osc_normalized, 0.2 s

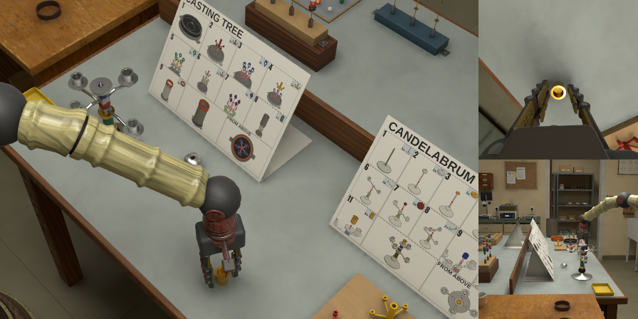R 621 -555 38, 1 0 -100, 94 -35 1, 42. Camera 201 -1184 1382, 37 50 -78, 81 -58 1

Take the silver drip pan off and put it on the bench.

[0.000, -0.002, 0.230, 0.000, 0.000, -0.056, 0.36]
